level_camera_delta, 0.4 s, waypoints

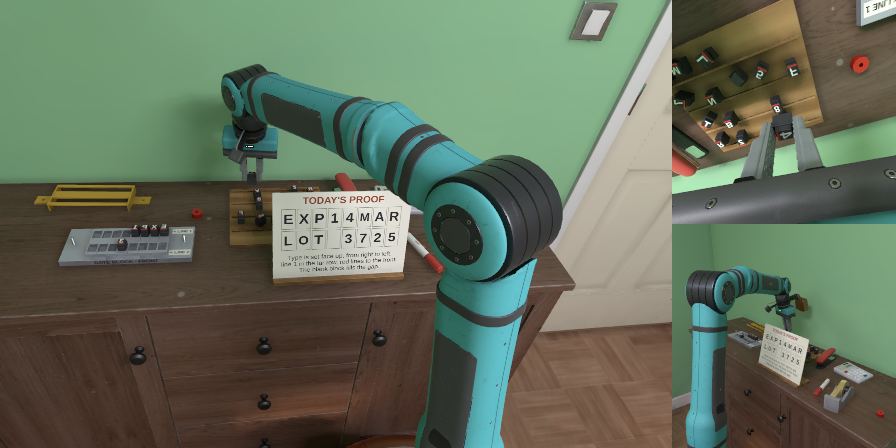R -131 621 886, -2 98 19, -100 -1 -5, 21. Camera 745, 6 64 76, 100 -9 0

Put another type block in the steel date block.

R394496453494571496479
